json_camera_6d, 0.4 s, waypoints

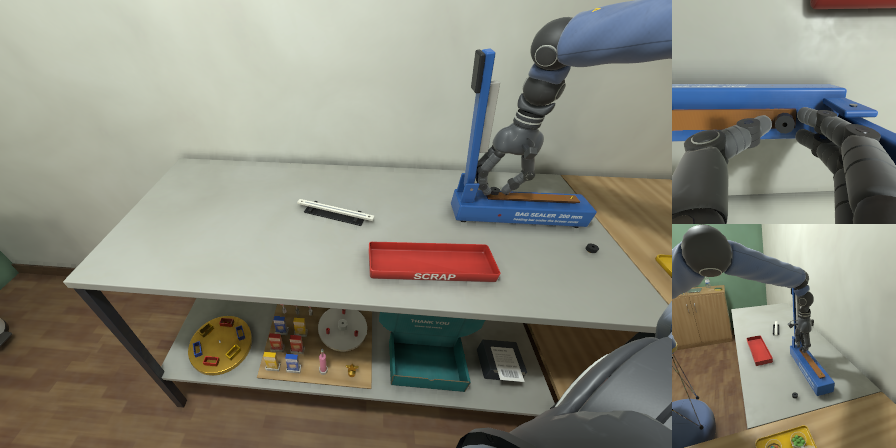R 442 -103 866, -5 75 66, -99 -13 7, 31, tips 0 -28 176, 15 26 178, -15 27 178. Camera 590, 0 -76 -65
{"arm": {"position": [0.442, -0.103, 0.866], "rotation": [-0.139, 0.649, -0.748, -0.989, -0.130, 0.071], "gripper": 0.031, "thumb": [0.000, -0.028, 0.176], "index": [0.015, 0.026, 0.178], "middle": [-0.015, 0.027, 0.178]}}

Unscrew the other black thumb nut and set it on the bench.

{"arm": {"position": [0.441, -0.102, 0.866], "rotation": [-0.780, 0.383, -0.495, -0.624, -0.534, 0.570], "gripper": 0.018, "thumb": [0.000, -0.020, 0.176], "index": [0.015, 0.018, 0.178], "middle": [-0.015, 0.020, 0.178]}}
